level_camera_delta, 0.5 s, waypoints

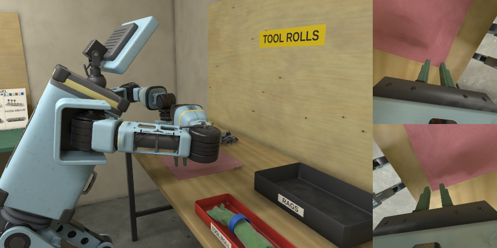R -35 441 1137, -4 100 2, 97 3 23, 24. L -94 427 1340, 2 100 -6, -88 -1 -48, 24. Base. Camera 501, -1 24 97, 100 2 0

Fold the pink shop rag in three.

R499510500500481496500 L474525504507512502500 B500500500
